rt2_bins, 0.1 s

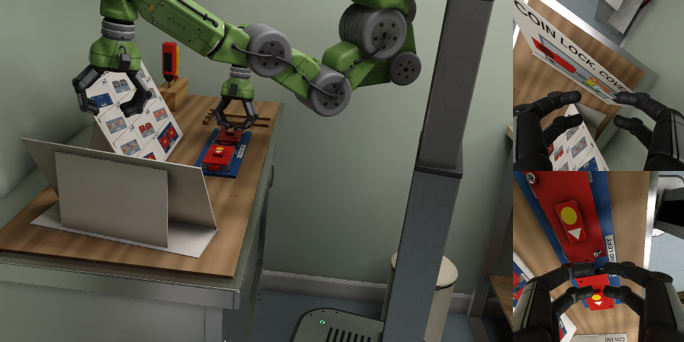R 448 45 77, 0 21 -98, -100 -2 0, 13, tips 18 -15 131, 18 14 131, -18 14 130, -18 -15 131. L 522 559 265, 11 9 -99, 75 65 14, 45, tips 18 31 131, 18 -30 131, -18 -30 131, -18 29 130. Base. Camera -54 1448 621, 26 -87 -41, -95 -32 6

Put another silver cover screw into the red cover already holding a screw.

0 128 128 127 126 128 137 223 128 128 128 128 128 128 128 128 128 128 128 128 128 128 128 128 128 128 165 128 128 128 128 128 128 128 128 128 128 128 128 128 128 128
